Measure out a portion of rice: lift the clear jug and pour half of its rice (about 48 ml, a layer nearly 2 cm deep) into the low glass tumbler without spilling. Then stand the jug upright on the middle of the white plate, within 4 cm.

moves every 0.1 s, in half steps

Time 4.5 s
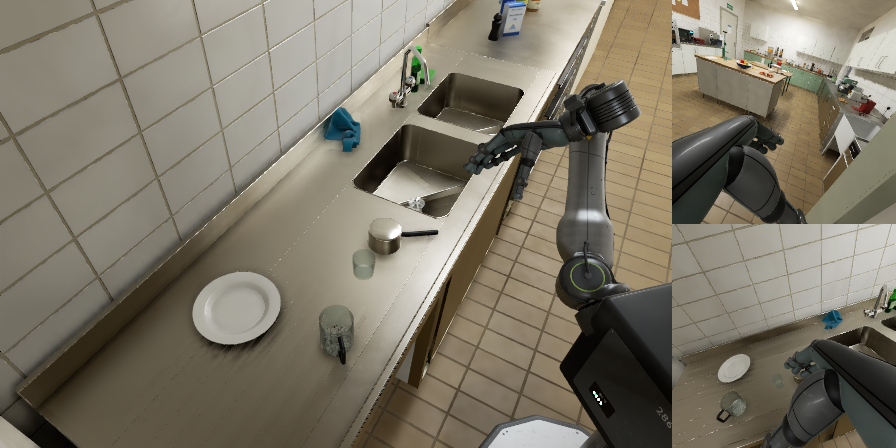C545 R580659439447572456451516586114t518487647i525624648m505625649r485625645l467623622e655662502 L593679228424565501501499600114t518513647i525376648m505376649r485375645l467377622e712640222

R503498500 L501500499
R503496500 L501496499
R503490500e500490500 L503488500e500490500
R501478499e499480501 L503478500e501478501
R500466500e496466502 L501466501e500464500
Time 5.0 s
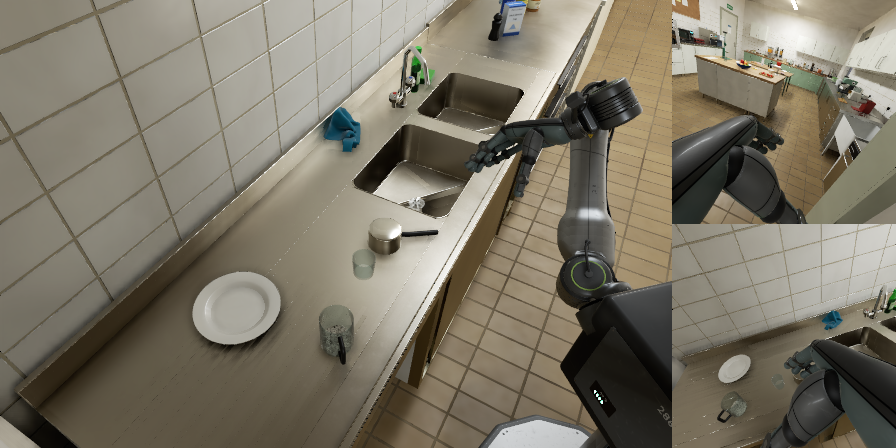C545 R580656439447572456451516586114t518487647i525624648m505625649r485625645l467623622e655660502 L593677228424565501501499600114t518513647i525376648m505376649r485375645l467377622e712638222

R500454500e499456501 L500456500e500454500
R500444500e507444495 L500444500e502446504
R503432500e519436491 L501432499e503442508
R503432500e518436489 L503432500e505442507
R504436498e511440494 L503436500e503444503
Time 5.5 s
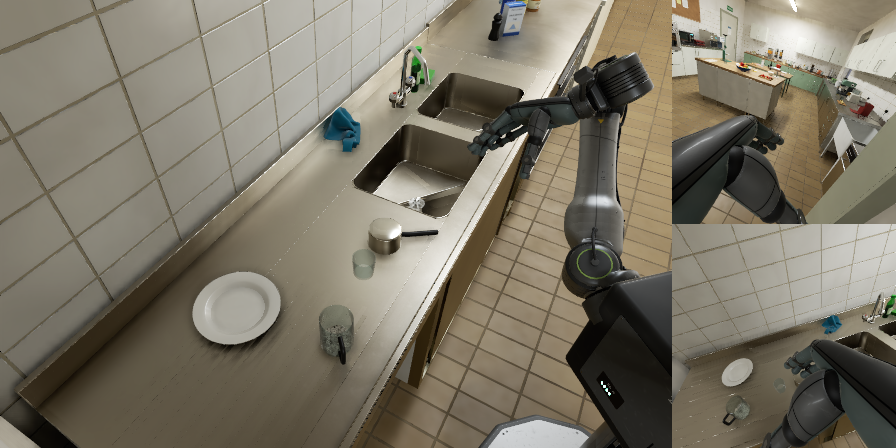C545 R580646439447572456451516586114t518487647i525624648m505625649r485625645l467623622e658649501 L593666227424565501501499600114t518513647i525376648m505376649r485375645l467377622e713628223

R501442499e501444499 L503444500e500446500
R501444499e500446500 L500444500e500446500
R500448500e496448502 L500448500e499446499
R500446500e499448501 L501446501e500446500
R503446500e497448503 L503448500e500448497
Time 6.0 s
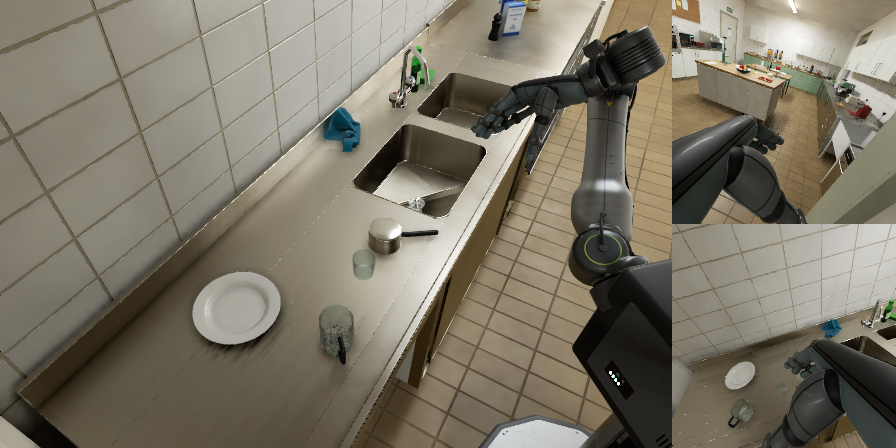C545 R580633439447572456451516586114t518487647i525624648m505625649r485625645l467623622e658638501 L593654228424566501501499600114t518513647i525376648m505376649r485375645l467377622e713616223

R503444500e500446500 L503444500e500446500
R503446500e499446501 L501446499e499446499
R501448499e496448502 L501448499e499446499
R501446499e499448501 L500446500e499446499
R501444499e500446500 L501444501e500446500
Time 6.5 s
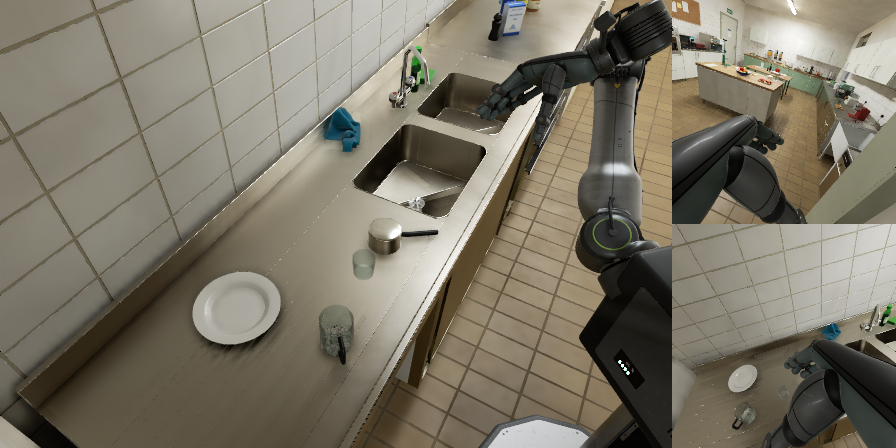C545 R580622439447572456451516586114t518487647i525624648m505625649r485625645l467623622e658627501 L593643228424566501501499600114t518513647i525376648m505376649r485375645l467377622e713605223

R503442500e500444500 L501444501e500444500
R503442500e501444499 L503442500e500444500
R503444500e499446501 L503444500e500446500
R500444500e500446500 L501444499e500446500
R500446500e499446501 L501446499e500448500
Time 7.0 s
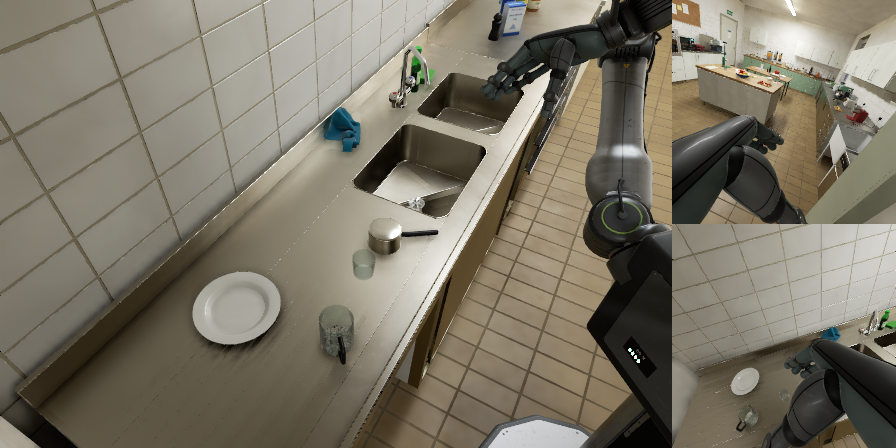C545 R580612439447572456451516586114t518487647i525624648m505625649r485625645l467623622e658615501 L593632228424566501501499600114t518513647i525376648m505376649r485375645l467377622e713594223

R500448500e496448502 L501448499e499448499
R503446500e499448501 L503448500e499448499
R503448500e494450503 L501450501e500448497
R503454500e485454508 L501454501e497448494
R501466499e479464511 L501464499e495458490
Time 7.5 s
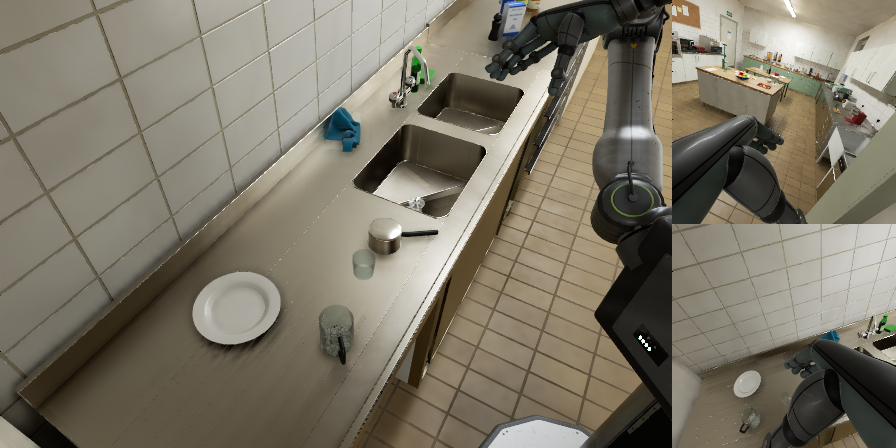C545 R580600439447572456451516586114t518487647i525624648m505625649r485625645l467623622e657605501 L593621228424566501501499600114t518513647i525376648m505376649r485375645l467377622e713583223

R501478499e485478508 L501478499e495472493
hold
hold
L503496500
hold
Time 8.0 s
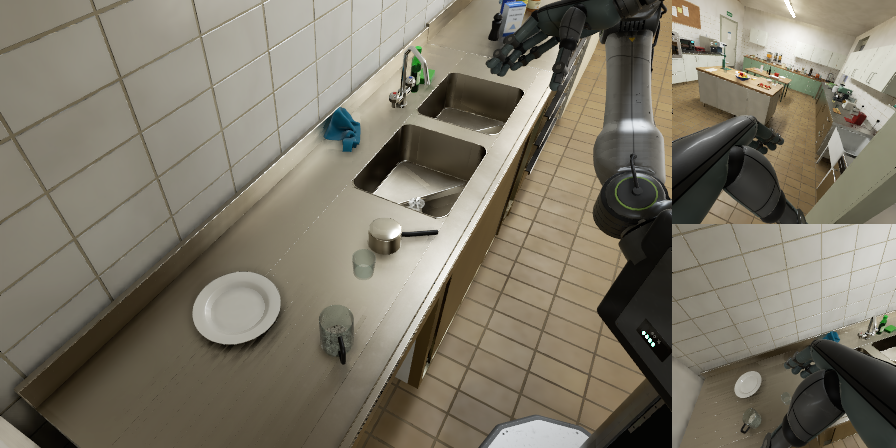C545 R580599439447572456451516586114t518487647i525624648m505625649r485625645l467623622e655602502 L593619228425566501501499600114t518513647i525376648m505376649r485375645l467377622e712580222

hold
hold
R470506500503498500500
R439516498506494500500
R405528497508490500500
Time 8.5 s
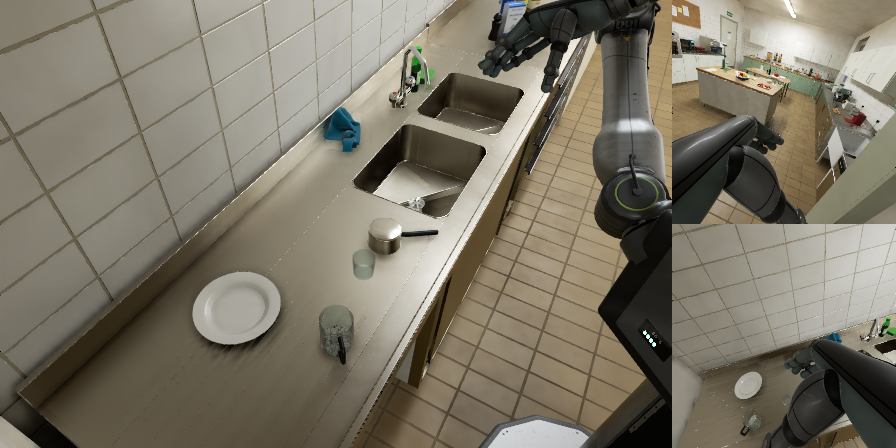C545 R576599439447573456450515585114t518487647i525624648m505625649r485625645l467623622e651602503 L594619228424565501501499600114t518513647i525376648m505376649r485375645l467377622e712580222

R385538495510488501500
R375548491509488502500
R373556487510488504500
R378566486509486502500
R383572485507486504500
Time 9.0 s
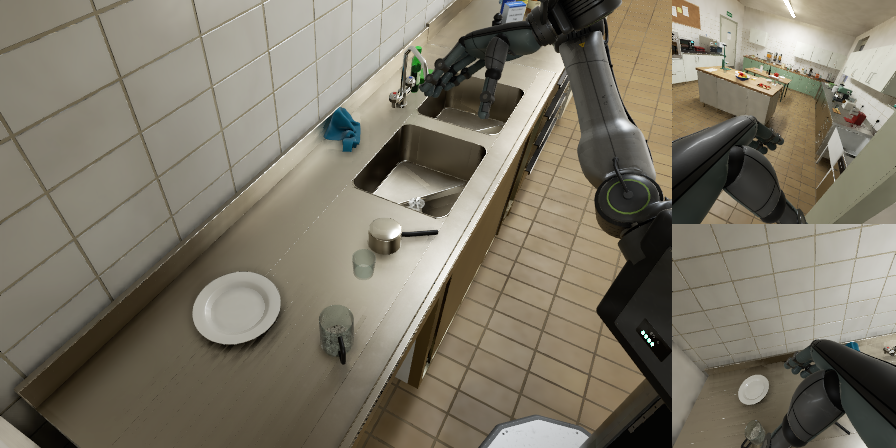C545 R551610437452576456442509581114t518487647i525624648m505625649r485625645l467623622e629605506 L593619228424566501501499600114t518513647i525376648m505376649r485375645l467377622e712580222

R390576484506486505500e376568514
R394582482504486504500e407560507
R400590482504486504500e434554504
R407596480503486506500e432568506
R414602478500488506500
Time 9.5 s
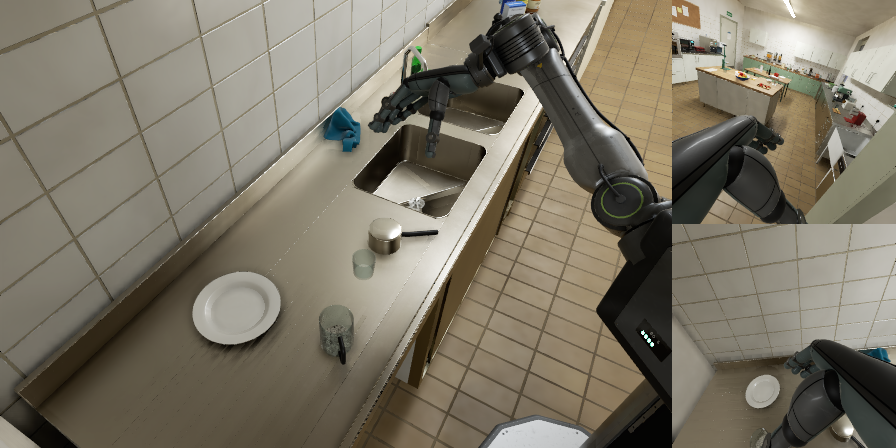C545 R527630433456576453432505573114t518487647i525624648m505625649r485625645l467623622e608619508 L593619228424566501501499600114t518513647i525376648m505376649r485375645l467377622e712580222

R417610478499488507500
R423616478497488506500
R430622479496488507500
R440626477496490507500
R449630478495490509500
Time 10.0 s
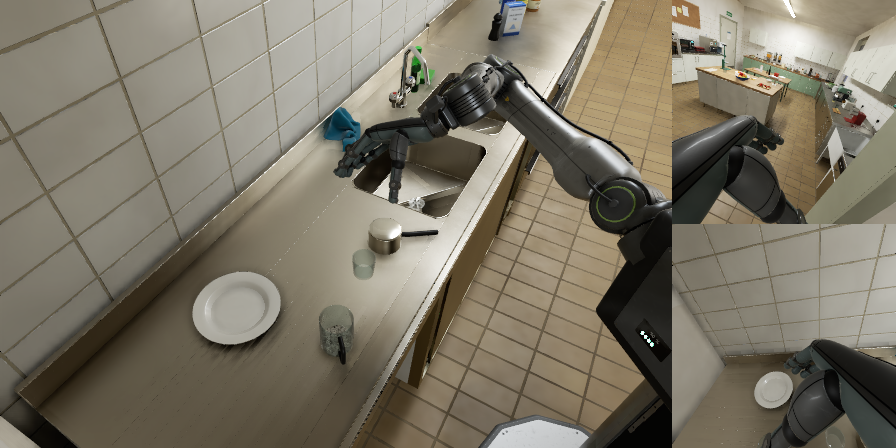C545 R511654428457574448426504567114t518487647i525624648m505625649r485625645l467623622e594642509 L593619228425566501501499600114t518513647i525376648m505376649r485375645l467377622e712580222

R458634478493492507500
R465636479492494509500
R475638480492496509500
R484642482492498509500
R494642486491500510500
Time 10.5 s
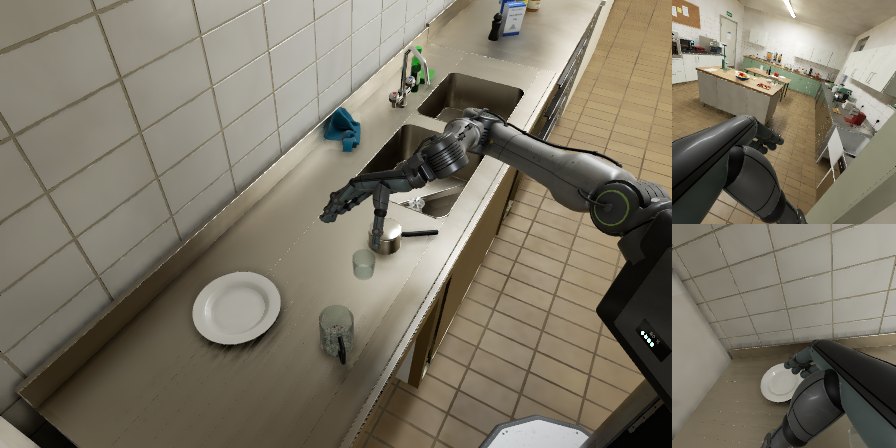C545 R504683424456568442423504563114t518487647i525624648m505625649r485625645l467623622e591675506 L593619228425566501501499600114t518513647i525376648m505376649r485375645l467377622e712580222

R504644487491502510500
R512644490491506510500
R521644492492508509500
R529642494492512509500
R538640497495514509500
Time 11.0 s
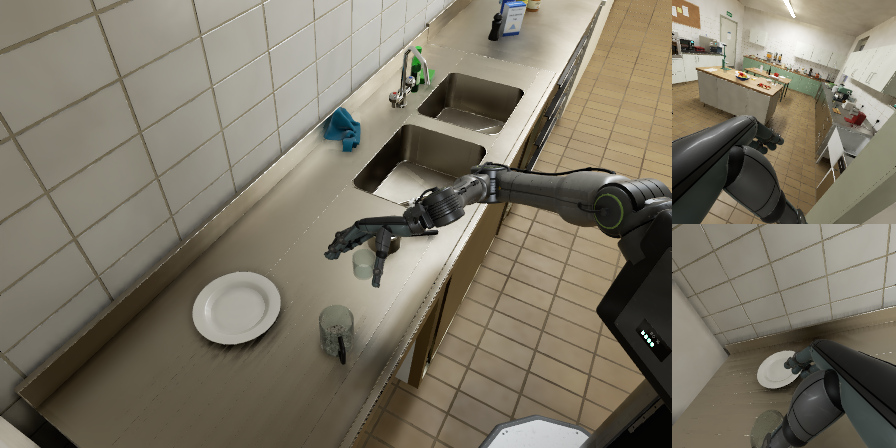C545 R506709422450562440424502565114t518487647i525624648m505625649r485625645l467623622e604712497 L593619228425566501501499600114t518513647i525376648m505376649r485375645l467377622e712580222

R542634495498516509500
R542624492499518507500
R531604487499516504500
R516580482500512503500
R505550483
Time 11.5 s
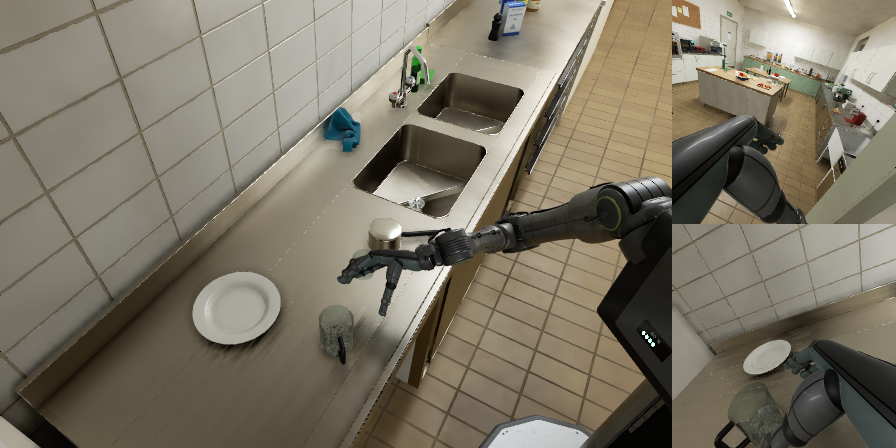C545 R512735420441558445432500573114t518487647i525624648m505625649r485625645l467623622e624741477 L593619228424566501501499600114t518513647i525376648m505376649r485375645l467377622e712580222

hold
hold
hold
hold
hold
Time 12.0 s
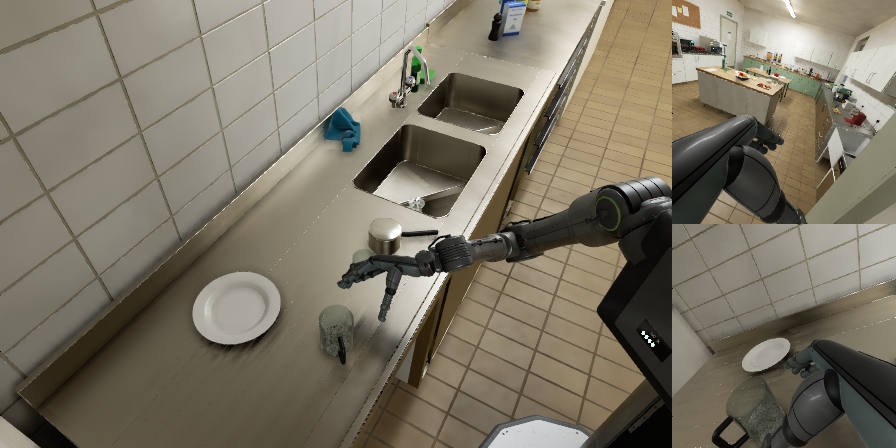C545 R512737420440559445433500574114t518487647i525624648m505625649r485625645l467623622e626745471 L593619228424566501501499600114t518513647i525376648m505376649r485375645l467377622e712580222

hold
hold
R501496501
hold
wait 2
R491510492
